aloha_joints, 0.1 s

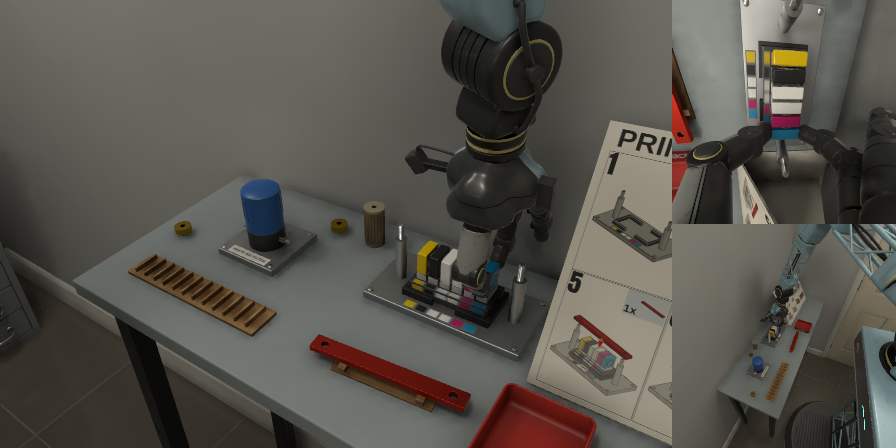R joints 53 68 8 95 -13 12 -30, 549 -483 79, 13 -2 -99, 98 -13 13, 27, tips 0 -25 175, 30 107 171, 0 26 177, -30 95 176. Torso joints 805. Camera -22 -605 536, 71 42 -56, 47 -88 -6
[0.924, 1.178, 0.147, 1.660, -0.231, 0.216, -0.521, 0.18, 0.000, -0.025, 0.175, 0.030, 0.107, 0.171, 0.000, 0.026, 0.177, -0.030, 0.095, 0.176, 0.805]

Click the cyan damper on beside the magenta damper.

[0.923, 1.193, 0.146, 1.648, -0.232, 0.213, -0.521, 0.08, 0.000, -0.002, 0.166, 0.030, 0.108, 0.171, 0.000, -0.011, 0.161, -0.030, 0.095, 0.176, 0.804]
